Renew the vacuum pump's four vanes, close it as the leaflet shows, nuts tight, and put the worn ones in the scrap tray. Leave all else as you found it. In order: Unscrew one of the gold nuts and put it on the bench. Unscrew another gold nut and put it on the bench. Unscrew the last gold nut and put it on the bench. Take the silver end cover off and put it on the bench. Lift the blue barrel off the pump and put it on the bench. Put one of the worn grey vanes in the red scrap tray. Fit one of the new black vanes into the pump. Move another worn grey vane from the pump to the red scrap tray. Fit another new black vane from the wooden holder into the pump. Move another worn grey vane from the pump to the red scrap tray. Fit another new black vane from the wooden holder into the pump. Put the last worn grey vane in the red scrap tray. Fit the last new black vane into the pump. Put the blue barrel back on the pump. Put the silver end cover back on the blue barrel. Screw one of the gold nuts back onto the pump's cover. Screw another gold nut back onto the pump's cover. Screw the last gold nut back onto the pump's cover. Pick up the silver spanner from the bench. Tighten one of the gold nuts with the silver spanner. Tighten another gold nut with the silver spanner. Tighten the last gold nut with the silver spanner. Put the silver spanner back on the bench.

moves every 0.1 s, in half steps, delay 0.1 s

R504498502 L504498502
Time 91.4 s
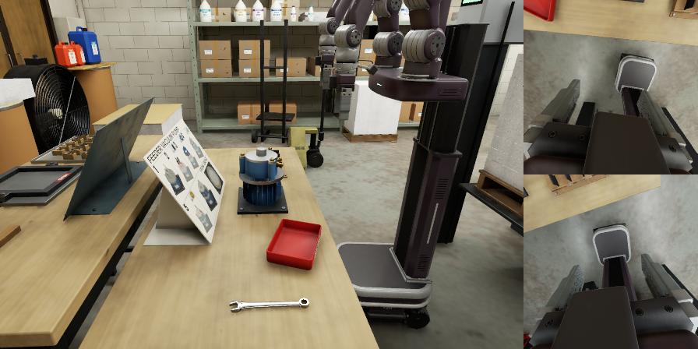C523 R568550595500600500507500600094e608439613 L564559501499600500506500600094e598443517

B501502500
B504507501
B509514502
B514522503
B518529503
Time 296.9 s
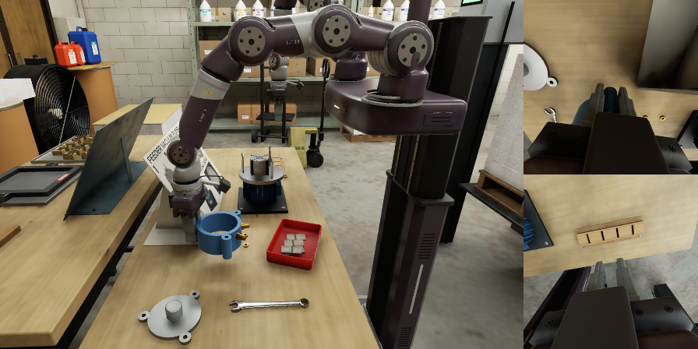C523 R518581576500600500498500600020e529455566 L456615419501600500513500599023e496503422

L526424576499496497500
L529424580500496496500
L528424582500496496500
L526424581500494496500
L529426580500494496500
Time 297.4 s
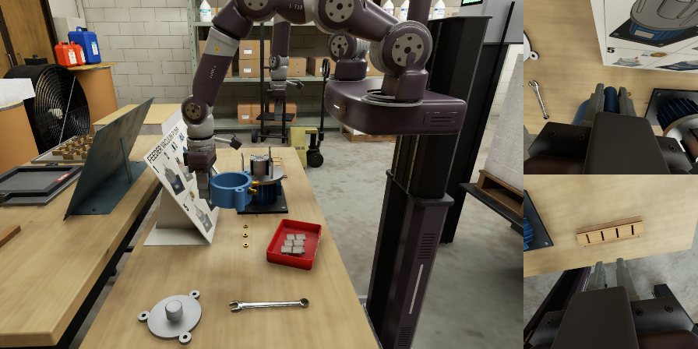C523 R518581577500600500498500600020e529455566 L463596440501600500508500600023e500482435

L529428580502496496500
L529440584501496498500
L532456592499496497500
L533476598500496496500
L533488602502496496500
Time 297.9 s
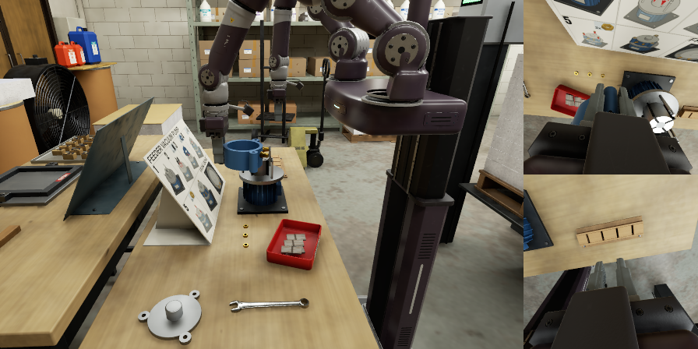C523 R518581577500600500498500600020e529455566 L470581465501600499503500600023e509468450

L535494603502496496500
L535496603501496498500
L535496603501496498500
L533496598502496496500
L525504566502496496500
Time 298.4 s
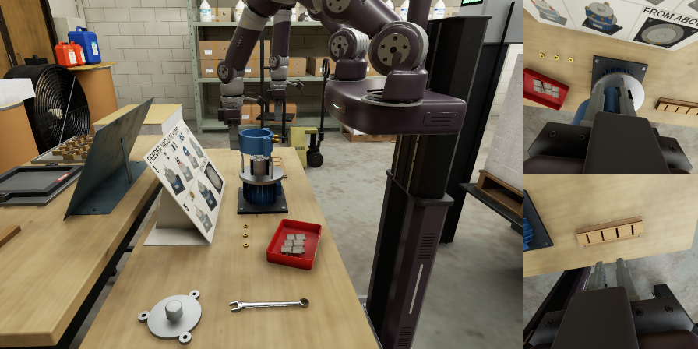C523 R518581577500600500498500600020e529455566 L479581493501600500498500600023e515470467

L515512532
L506508510
hold
L504494497
hold
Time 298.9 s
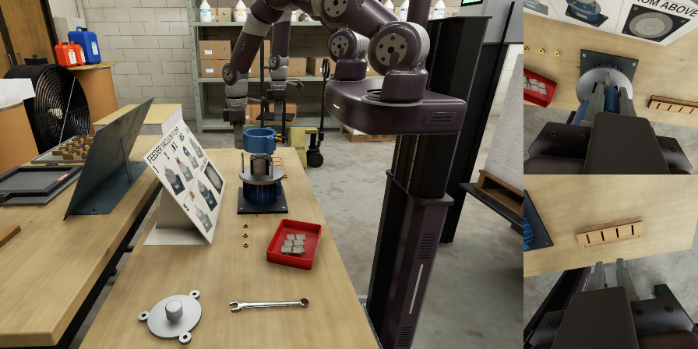C523 R518581576500600500497500600020e529455566 L481584500502600501497500600023e517474473

hold
L504494497500500496500
L504496496
L507500495500500496500
L508504493
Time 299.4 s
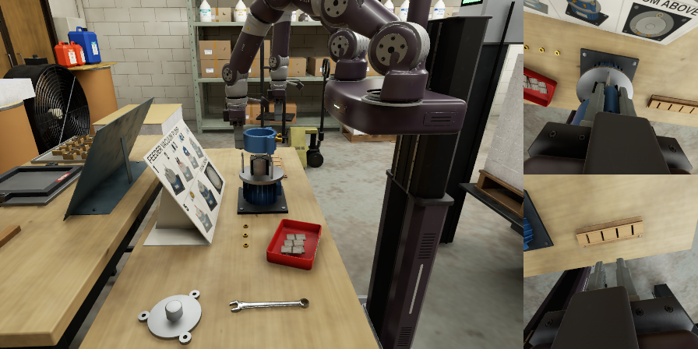C523 R518581577500600500498500600020e529455566 L481584500503600500497500600023e517474472

L508504493501498494500
L507504495
L506504496500500496500
L504506497
L503506499
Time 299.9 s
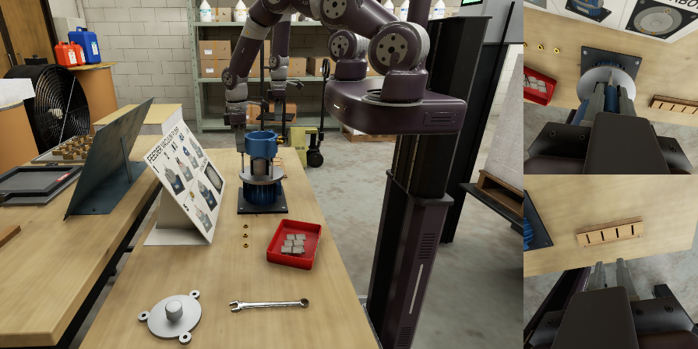C523 R518581577500600500498500600020e529455566 L482587499505600500496500600023e516476472

L504504497
hold
hold
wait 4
L505494498
hold
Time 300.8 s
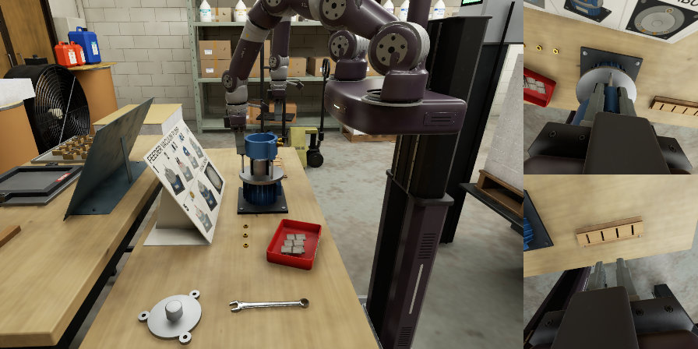C523 R518581577500600500498500600020e529455566 L482588499505600500496500600023e515477473

hold
L504506497
L504518497
L504520497
L504512497
